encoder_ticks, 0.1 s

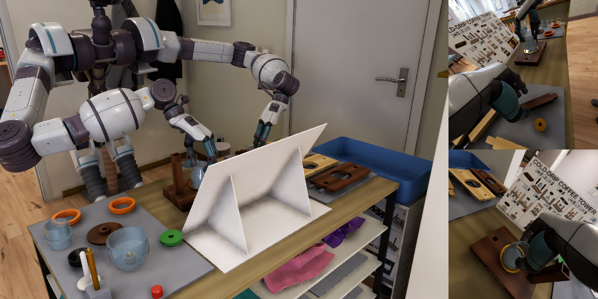R joints 88 31 -71 117 35 -85 63, 677 40 110, 3 1 -100, 97 25 3, 42, tips 22 27 153, 30 90 154, 6 89 154. L joints 79 75 -63 101 114 -60 -39, 614 380 76, -21 -14 -97, -56 83 0, 36, tips 21 -30 153, 34 -86 155, 9 -87 155. Torso joints 448. Base. Camera 1548 -568 588, -72 58 -38, 64 77 -3
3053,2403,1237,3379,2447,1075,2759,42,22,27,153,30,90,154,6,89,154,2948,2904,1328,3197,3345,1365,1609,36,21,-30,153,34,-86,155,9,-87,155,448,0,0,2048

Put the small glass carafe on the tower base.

3052,2404,1236,3378,2449,1080,2754,27,23,35,152,30,84,153,6,87,153,2942,2901,1327,3193,3344,1370,1604,35,21,-30,153,34,-85,155,9,-87,154,448,0,0,2048
